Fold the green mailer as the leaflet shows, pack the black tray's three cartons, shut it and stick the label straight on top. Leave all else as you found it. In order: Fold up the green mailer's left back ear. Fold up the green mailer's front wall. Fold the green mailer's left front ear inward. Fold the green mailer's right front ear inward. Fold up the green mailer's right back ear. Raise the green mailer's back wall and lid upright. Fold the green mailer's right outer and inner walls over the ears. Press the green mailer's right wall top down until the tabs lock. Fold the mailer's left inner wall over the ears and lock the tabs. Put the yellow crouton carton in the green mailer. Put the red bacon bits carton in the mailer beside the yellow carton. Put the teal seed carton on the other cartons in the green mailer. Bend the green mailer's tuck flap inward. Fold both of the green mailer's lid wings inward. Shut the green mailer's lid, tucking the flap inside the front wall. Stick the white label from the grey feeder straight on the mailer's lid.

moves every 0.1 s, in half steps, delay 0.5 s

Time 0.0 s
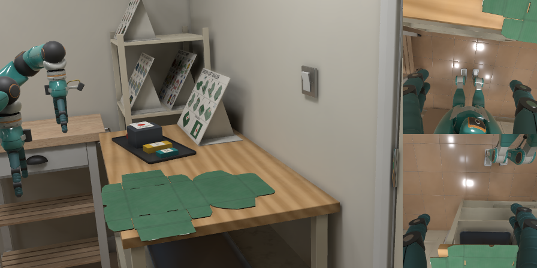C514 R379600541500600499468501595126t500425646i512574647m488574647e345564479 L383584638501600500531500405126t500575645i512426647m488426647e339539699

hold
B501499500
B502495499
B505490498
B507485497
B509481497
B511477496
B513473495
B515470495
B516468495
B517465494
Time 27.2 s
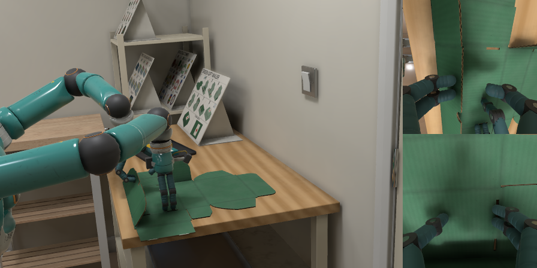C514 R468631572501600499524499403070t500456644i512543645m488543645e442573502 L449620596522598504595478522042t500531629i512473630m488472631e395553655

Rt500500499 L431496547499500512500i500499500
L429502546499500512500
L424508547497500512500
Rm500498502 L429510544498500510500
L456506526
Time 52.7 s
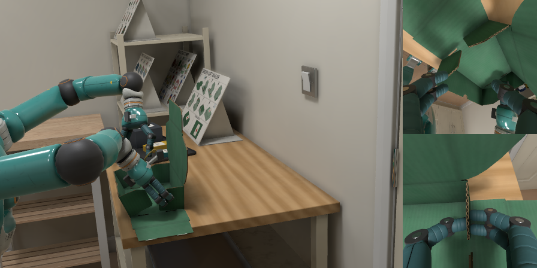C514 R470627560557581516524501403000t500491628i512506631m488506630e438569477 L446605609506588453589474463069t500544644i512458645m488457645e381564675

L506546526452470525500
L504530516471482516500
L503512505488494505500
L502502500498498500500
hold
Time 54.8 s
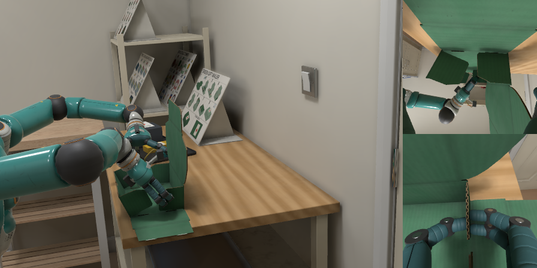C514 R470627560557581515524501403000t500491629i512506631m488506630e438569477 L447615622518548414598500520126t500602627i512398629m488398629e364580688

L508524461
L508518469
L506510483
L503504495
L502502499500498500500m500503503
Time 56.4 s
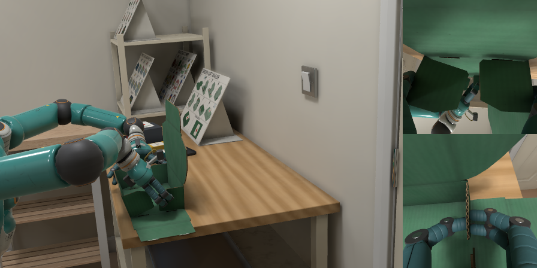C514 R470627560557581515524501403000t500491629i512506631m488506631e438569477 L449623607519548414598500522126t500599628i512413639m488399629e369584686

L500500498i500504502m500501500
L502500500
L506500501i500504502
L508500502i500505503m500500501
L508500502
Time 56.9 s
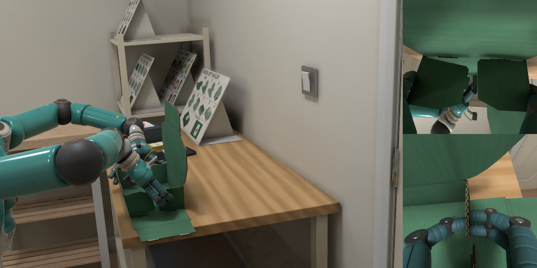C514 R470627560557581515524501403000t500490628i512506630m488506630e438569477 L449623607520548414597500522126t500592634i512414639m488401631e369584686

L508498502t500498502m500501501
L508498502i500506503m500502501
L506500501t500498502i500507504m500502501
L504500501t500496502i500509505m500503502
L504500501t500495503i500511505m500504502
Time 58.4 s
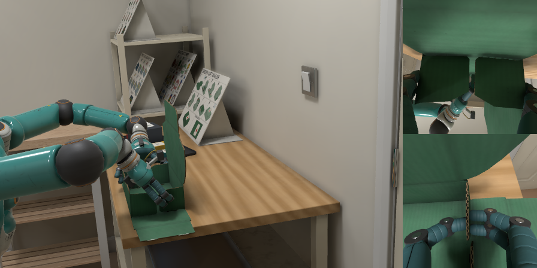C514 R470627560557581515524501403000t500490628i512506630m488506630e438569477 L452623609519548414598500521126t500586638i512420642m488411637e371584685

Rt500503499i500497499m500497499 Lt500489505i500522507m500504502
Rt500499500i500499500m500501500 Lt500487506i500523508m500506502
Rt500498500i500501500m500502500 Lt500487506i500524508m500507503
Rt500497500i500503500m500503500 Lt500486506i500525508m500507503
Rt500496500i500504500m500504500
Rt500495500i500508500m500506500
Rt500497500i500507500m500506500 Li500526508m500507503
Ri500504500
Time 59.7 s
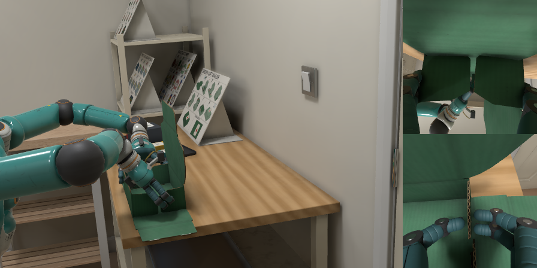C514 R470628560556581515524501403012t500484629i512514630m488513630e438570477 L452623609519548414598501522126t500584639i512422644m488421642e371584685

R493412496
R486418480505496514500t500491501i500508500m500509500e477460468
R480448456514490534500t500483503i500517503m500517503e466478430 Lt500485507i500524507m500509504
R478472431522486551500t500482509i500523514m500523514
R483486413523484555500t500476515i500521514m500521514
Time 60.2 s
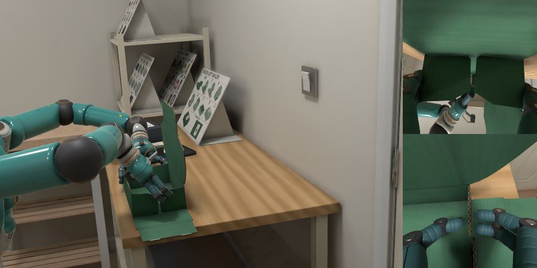C514 R470622560557581515524501403018t500482629i512517630m488517630e437568477 L452623609518548414598501521126t500585639i512422644m488422642e371584685

R495496414529484550500t500474512i500527510m500526510
R511506424538486545500t500472506i500523504m500523504 Lm500510504
R523520434544488540500t500474502i500522502m500522502
R528532437547490536500
R524530454537494526500i500509500m500509500 Lm500511504
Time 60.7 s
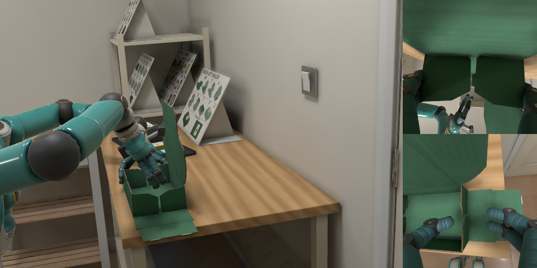C514 R465607549531591528528519406056t500465636i512537640m488537640e430561463 L452623609519548414598501522126t500585639i512423644m488422642e371584685

R511514480517498513500t500497499i500506499m500506499
hold
R500500502t500499500
hold
Rt500501500
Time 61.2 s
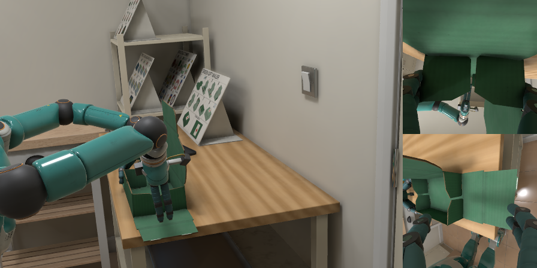C514 R467610532495581558524558422124t500427646i512568647m488568647e419571444 L452623609519548414598501522126t500585639i512423644m488423643e371584685

hold
hold
hold
hold
hold
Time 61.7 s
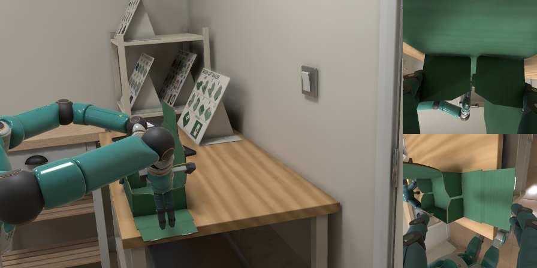C514 R469612530490576564521565427126t500425646i512574646m488574646e418573443 L452623609519548414598501522126t500585639i512423644m488423643e371584685

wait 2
R502502499t500501500i500498500m500498500
R514514487509496504500t500510500i500490500m500490500
R525528475519494507500t500512500i500487500m500487500 L500500500
R522540477522496510500t500511500i500488500m500488500 L501496504491500496500
R512540486518498509500t500508500i500488500m500488500 L500490508481500493500
R503526495511500505500t500506500i500488500m500488500 L498486510479500495500
R500508500t500505500i500488500m500488500 L498486510481500495500
R499504506500500500500t500506500i500488500m500488500 L499490506489500495500
R497506514t500507500i500488500m500488500e505496505
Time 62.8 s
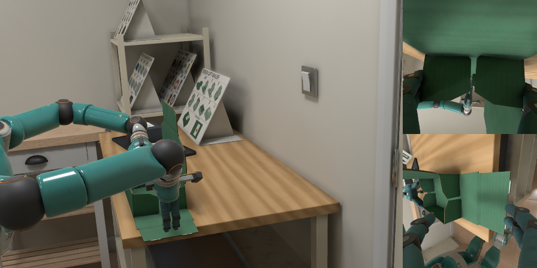C514 R472615527486569571521572434110t500436646i512562647m488562647e419576443 L452623609519547414598501522126t500586639i512423644m488423643e371584685

R495506521t500509500i500489500m500489500e507494506 L500500500498500500500
R493504527t500509500i500500499m500499500
R493504529496500499500t500509500i500503500m500503500 Li500522506
R494494525493500496500t500509500
R493492521490500491500t500498500i500498501m500499500 L499504496506500501500
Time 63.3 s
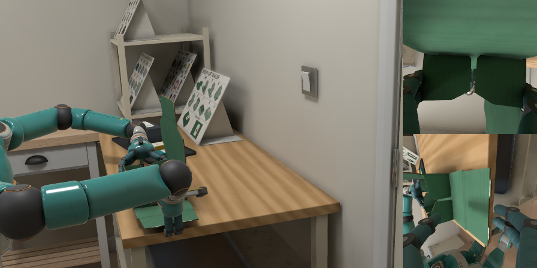C514 R473620527483564575518577439082t500446646i512545647m488545647e419580442 L451620611521533408598500522126t500586639i512423645m488423643e368589686

R491484520487502486500t500503499i500491499m500491499 L500508492512500503500
R488464522482504483500t500511498i500484498m500484498 L502508492516500504500
R487446528478504480500t500522496i500480497m500480497 L502510492516500504500
R485436544472504479500t500517497 L501510494516500504500
R483438562470504480500t500495502i500506502m500508502 L501512494514500503500
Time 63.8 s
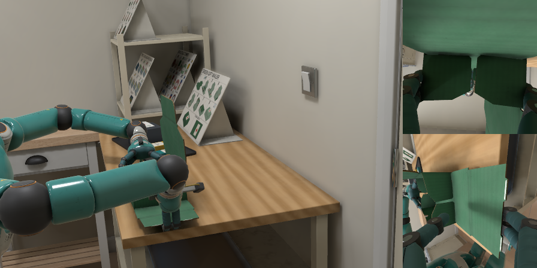C514 R471621533484567573520574436066t500459646i512542647m488542647e421579444 L451620611520533408598500522126t500586638i512423645m488423643e368589686

R479444575468506478500t500488503i500513503m500515503 L501512496510500502500
R477456583468508478500i500514502m500516502e538450580 L500512498
R475470591467508484500i500507500m500510500e542448603
R476486595468508490500e540454619 L500510500t500488506i500516505m500508503
R480502588469508492500i500499499m500501500 Lt500496502i500505502m500502501e502494499
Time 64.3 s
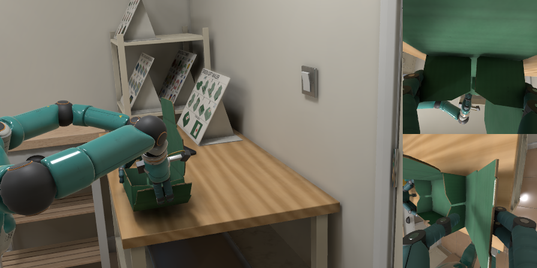C514 R468609541499582557530555422031t500476643i512524645m488523644e422571448 L452622609519546413598500522126t500586638i512423645m488423643e370585685

R483514576473508493500i500497499m500498500 L500510500502500499500t500501499i500499499m500499500
R486530565479506495500i500496499m500496500
R488546555483506496500i500495500m500493500
R492556541483504496500i500494500m500489500 L499502498500500500500t500494504i500503502m500498500
R493562529484504496500i500496500m500487500 Lt500486507i500510504m500505502
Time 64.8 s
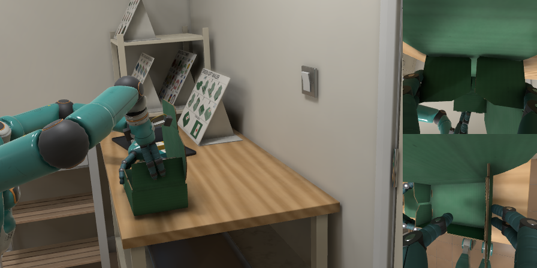C514 R462601564516594530530524408062t500463646i512542647m488543647e433558472 L452623608519548415598501522126t500587638i512423644m488423643e371584685

R497566512i500498500m500487499 Lt500478510i500517506m500513505
R501562496m500490499 L500502498m500514505
R504552483m500494500
R505534479t500496500i500504500m500502501 Lt500482508i500517506
R505484481511498505500t500488500i500513500m500516501 Lt500484507i500514505m500509504
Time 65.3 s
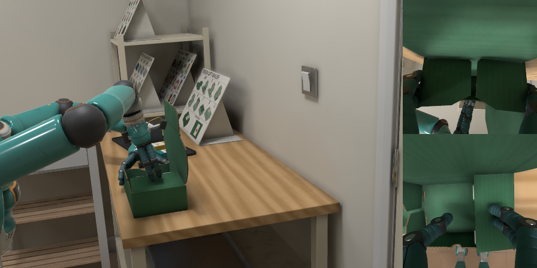C514 R459611578523597509526503403059t500463646i512537647m488542647e437555497 L452624609519550415598500522126t500588637i512421643m488419642e371583685

R505436481521494507500t500482500i500523500m500526501 Lt500488506i500511504m500506503
R510418461531492508500i500524499m500528500 Lt500491505i500509504m500504502
R513428441535490509500i500510499m500523498e477496387 Lt500485507i500516505m500511504
R518450420539490510500i500500499m500516497 Lt500483508i500518506m500513505
R520468412543490511500i500496500m500502499 Lt500482508
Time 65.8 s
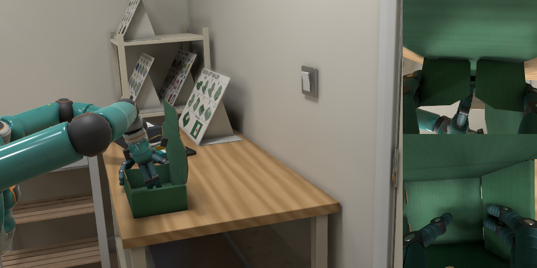C514 R459622576523597508525502403055t500461646i512536646m488530646e439561498 L452624609519549415598500522126t500585638i512422644m488422642e371583685

R519490414543488511500m500494501 Lt500484507i500514505m500509504
R516506426543488511500m500492502 Lt500489505i500510504m500505502
R513518441545488511500m500494501 Lt500493504i500508503m500502502
R509524457543488511500 Lt500492505i500510504m500505503
R505528472539490510500 Lt500484508i500517506m500512505
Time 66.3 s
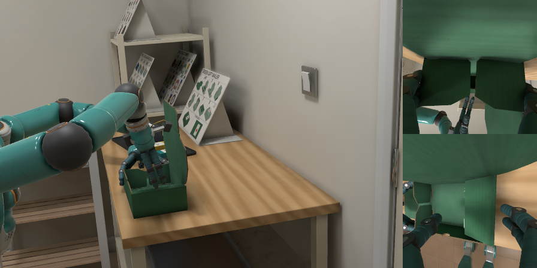C514 R462605565515593535531529409097t500445646i512557646m488562646e434560473 L452624609519549415598500522126t500586638i512422644m488422642e371583685

R503526486535492509500 Lt500482508i500518506m500515505
R501516494521494505500 Lt500481508i500519506m500515505
Lm500513505
Lt500487506i500513505m500507503
Lt500491505i500510504m500504502
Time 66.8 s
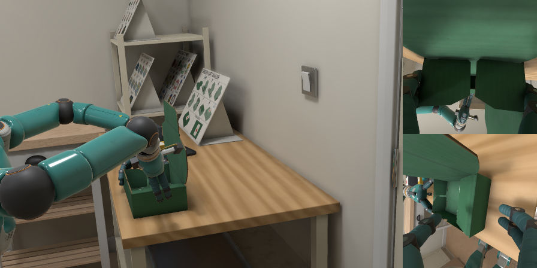C514 R465607547499569572534568435093t500445646i512554646m488555647e422572447 L452624608519550415598500522126t500587638i512422644m488420642e371583685

Lt500494503i500508503m500502501
Lt500493504i500510504m500505503
Lt500485507i500516506m500511505
R498500500 Lt500481509i500519507m500515506
Li500519506
hold
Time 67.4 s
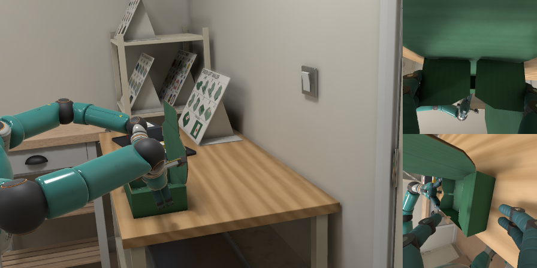C514 R465609546494559581534577446093t500445646i512554646m488554647e419577443 L452624608519549415598500522126t500586638i512422644m488421642e371583685

hold
R498500510508498502500
R495500521514496503500e506508501
R493498529514496503500e509506506
R492494533510498502500t500502500i500498501m500498500
R492496533508498502500t500503500i500495500m500496500
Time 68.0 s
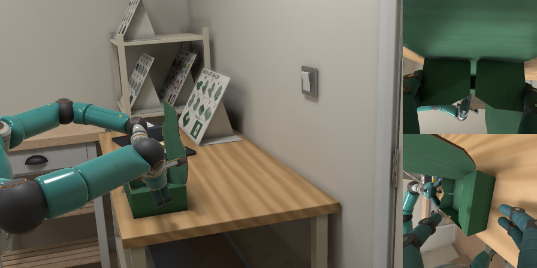C514 R465609546494559580534577446093t500445646i512554646m488554647e419577443 L452624609519549415598500522126t500586638i512422644m488422643e371583685

R495498530508498502500t500501500i500496500m500497500
R496502524506498501500t500503500i500496500m500496500
R497504520t500503500i500495500m500495500
R499506512496502499500t500503500i500495500m500495500
R500508506492504498500t500507500i500495500m500495500
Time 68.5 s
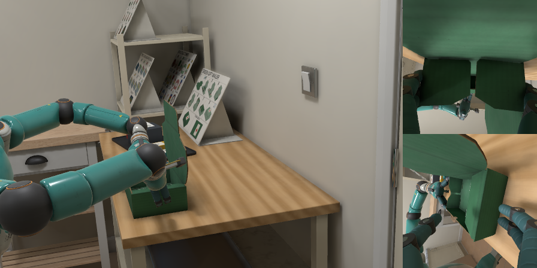C514 R463609552491552585533582454092t500445646i512554646m488554647e421579444 L452624608519549415598500522126t500586638i512423644m488422643e371583685

R501508504486504497500t500502500i500499500m500499500 Lt500483508i500518506m500513505
R500510506481504495500t500502500i500496500m500497500
R500508508475506494500t500504500i500495500m500495500
R500510508471508493500i500494500
R500510508469508492500t500505500i500495500m500495500
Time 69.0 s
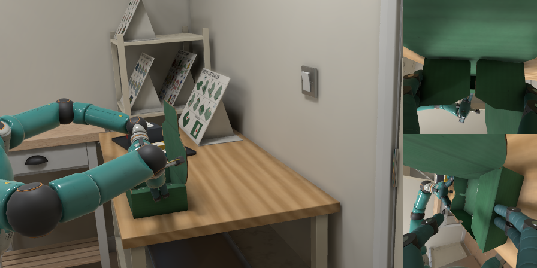C514 R462609558490549586533584456081t500449646i512547646m488548647e424581447 L452624608519549415598500522126t500586638i512423644m488422643e371583685

R500510508467508492500t500505500i500494500m500494500
R500512510463510491500t500505500i500495500m500494500
R500514510461510490500t500505500i500494500m500494500
R500516510461510490500t500505499i500494500m500494500
R500520510461510490500t500505499i500494500m500494500e522468559
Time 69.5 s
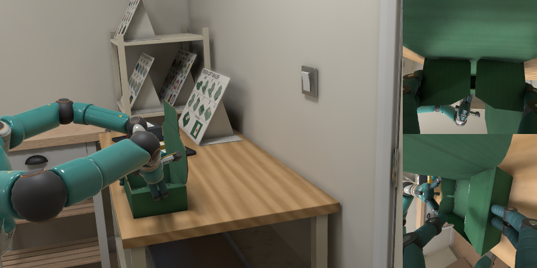C514 R462612559497565576534572439070t500455646i512542646m488543647e426575451 L452624608519549415598500522126t500587638i512423644m488422643e371583685

R500522508467508492500t500505499i500494499m500494499e518474552
R500522508475506494500t500505499i500494499m500494499e515482547
R498526510476506496500t500505499i500493499m500494499
R498526510474506496500t500505500i500493500m500494500
R498532510474506496500m500494500
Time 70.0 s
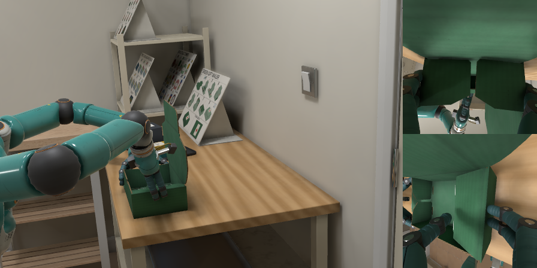C514 R462616561509587549533544416056t500462646i512535646m488535647e431566462 L452624608519549415598500522126t500587638i512423644m488422643e371583685

R500532508479506495500i500493499m500493499
R499528504484504496500t500501500i500492499m500493499
R500524500490502500500t500502500i500492499m500492499
R500522498494500500500t500506499i500489499m500490499
R501518496496500501500t500507499m500490499
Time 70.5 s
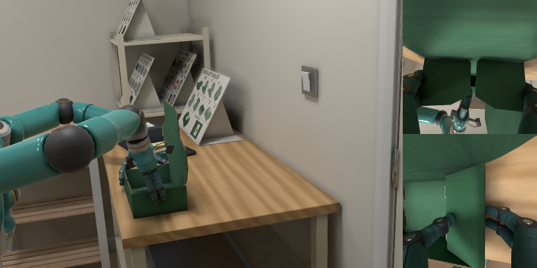C514 R463621561519595523529517406044t500470644i512531646m488531646e435561475 L452624608519550415598500522126t500587638i512423644m488422643e371583685

R499516496494502500500t500508498i500489498m500490498
R499516496492502500500t500509498i500490498m500490498
R500512494490502500500t500509498i500490498m500490498
R500512492492502500500t500509498i500490498m500490498
R500508494501498502500t500509497i500490498m500491498
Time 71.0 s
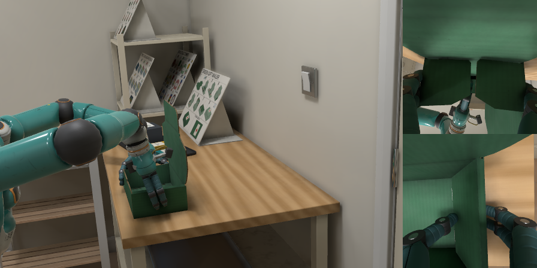C514 R463626561523597509526503403036t500473644i512526646m488527646e437561482 L452624609519549415598500522126t500587638i512423644m488422643e371583685

R499504496511496505500t500510497i500491498m500491498
R501500496519494507500t500510497i500491498m500491498
R500500498521494507500t500510497i500490498m500491498
R500498500523494506500t500509497i500489498m500490498
R500498500523494506500t500509497i500489497m500490497
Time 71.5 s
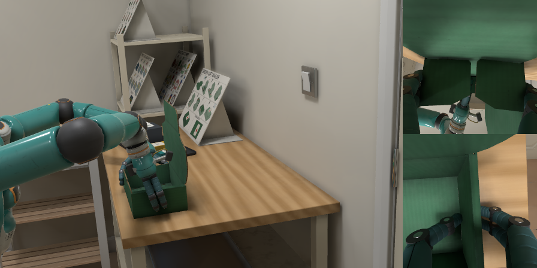C514 R464628559525597501523495403019t500481643i512517644m488517644e437560485 L452624609519549415598500522126t500587638i512423644m488422643e371583685

R500498500521492507500t500508497i500488496m500489497
R500498502519494507500t500509497
R500498502514496503500t500510496
Rt500511495
hold
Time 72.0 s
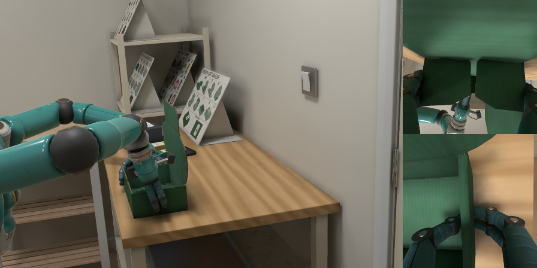C514 R464628557521596517527511404006t500489642i512511644m488512644e436563475 L452624609519549415598500522126t500587638i512422644m488422643e371583685

Rm500490496
hold
hold
R496502507488502497500t500507497i500492498m500493498e506484526
R496504509477506494500t500504499i500494499m500495499
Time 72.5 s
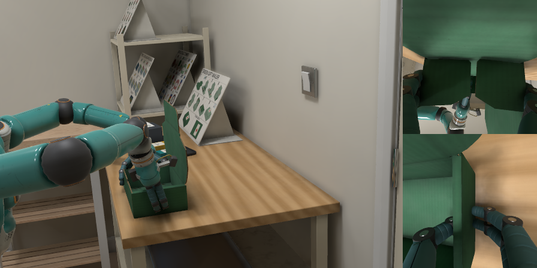C514 R464628557516594529530523407005t500488643i512510644m488510644e434566469 L452624609519549415598500522126t500587638i512423644m488422643e371583685

R495506511470508495500t500502499i500496499m500497499
R496510509470506495500t500501500m500497499
R496512509473506493500t500499501i500496499m500498500
R496512509475506494500t500498501i500497499 Lt500484507i500519506
R496512507484504498500
Rt500499500i500497499m500497499
Rt500499500m500497499
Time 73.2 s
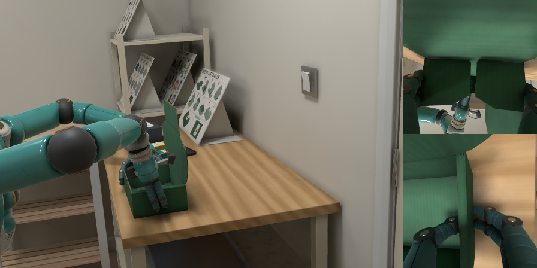C514 R464628557521597514526508404006t500488643i512511645m488511645e436562477 L452624609519549415598500522126t500587638i512423644m488422643e371583685

Lt500483508i500520506m500514505
hold
Ri500497499m500498499
R498504501501498502500 Lt500487506i500515505m500509503
R500502502508496510500t500499500 Lt500492504i500511504m500504502
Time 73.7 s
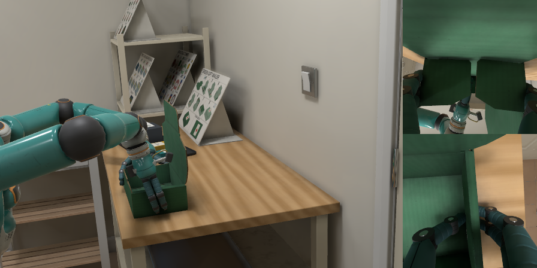C514 R464629558526596496522490403010t500486644i512513646m488513646e438560487 L452624609519549415598500522126t500587638i512423644m488422643e371583685

R502498500516494520500 Lt500495503i500508503m500502501
R502498500515496516500 Lt500496503i500507503m500501501
R500500500i500497499 Lt500494504i500508503m500503502
Rt500501500i500498500m500498500 Lt500487507i500514505m500509504
Lt500481509i500519506m500515506
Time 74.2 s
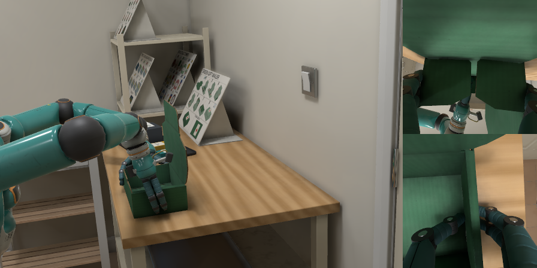C514 R464629558525597497523491403012t500484644i512513646m488514646e438560487 L452624609519549415598500522126t500587637i512423644m488422643e371583685

hold
Ri500497499 Lt500481508i500520506m500515505
L500500500m500514505
hold
hold
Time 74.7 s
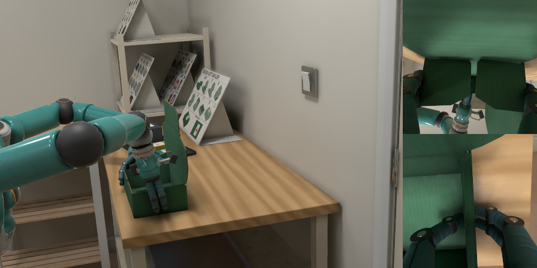C514 R464628558517598505525500403014t500482645i512514646m488514646e437562483 L452624609519549415598500522126t500588637i512423644m488421643e371583685

hold
Lt500484508i500518506m500512505
Lt500493504i500508503m500505502
Lt500500499i500499500m500500501
Lt500501499i500498499m500499500
Lt500502498i500497498m500498500
Lt500504497i500497497m500498500
Lt500507495i500492494m500493496
Lt500507495i500492495m500490493
Lt500506495m500492493
L495488521t500497502m500498497
L487472550t500496504m500502501
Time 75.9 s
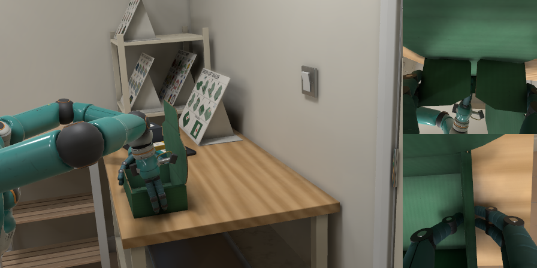C514 R464628558517598505525501403014t500482645i512513646m488514647e437562483 L452624609519549415598500522126t500590635i512420643m488418642e371583685

L485460568t500497503
L484458570t500496503
L489470551t500498502i500502501m500502501
L495488521t500500501i500499500m500501501
Lt500499500i500501500m500502501
